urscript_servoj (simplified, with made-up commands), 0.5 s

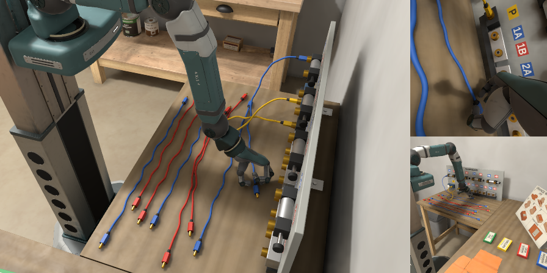R joints 6 76 92 -33 -40, 643 -74 8, 19 -41 -89, 91 42 0, 13, tips 17 27 107, 17 67 108, 7 44 74. Torso joints 862. Base. Camera 694 -741 874, -21 67 -71, 95 30 0
servoj([0.1083, 1.3281, 1.6038, -0.5685, -0.6998])
rq_move(221)
set_thumb([0.017, 0.027, 0.107])
set_index([0.017, 0.067, 0.108])
set_middle([0.007, 0.044, 0.074])
set_torso([0.862])
set_base([0.000, 0.000, 0.0000])

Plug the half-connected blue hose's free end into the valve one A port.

servoj([0.1068, 1.3640, 1.5641, -0.5652, -0.6988])
rq_move(234)
set_thumb([0.018, 0.033, 0.107])
set_index([0.018, 0.060, 0.107])
set_middle([0.007, 0.044, 0.075])
set_base([0.000, 0.000, 0.0002])
